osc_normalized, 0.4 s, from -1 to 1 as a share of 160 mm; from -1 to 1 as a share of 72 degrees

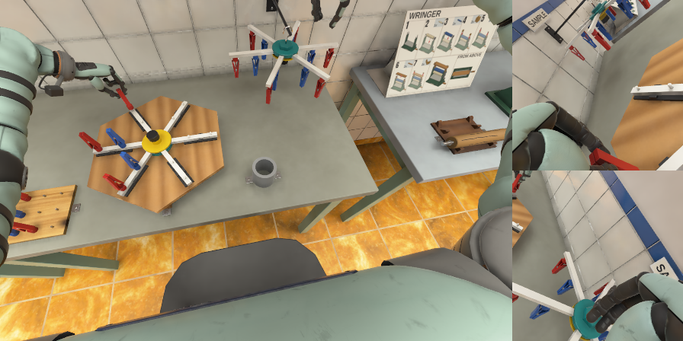R 580 -265 352, 0 0 -100, 82 57 0, 26, tips 13 20 105, 18 59 105, 3 59 105. L 656 280 162, 6 -12 -99, -53 84 -13, 0, tips 13 -32 104, 14 -51 106, 5 -38 53. Base. Camera 108 -14 587, 46 -11 -88, -19 -98 2

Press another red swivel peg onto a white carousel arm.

[0.000, 0.000, 0.000, 0.000, 0.000, 0.000, 0.36, 0.000, 0.000, 0.000, 0.000, 0.000, 0.000, 0.000, 0.000, 0.000, -0.002, 0.002, -0.053, 0.000, 0.000, 0.000, 1.00, 0.000, 0.000, 0.000, 0.000, 0.000, 0.000, 0.000, 0.000, 0.000, 0.000, 0.000, 0.000]
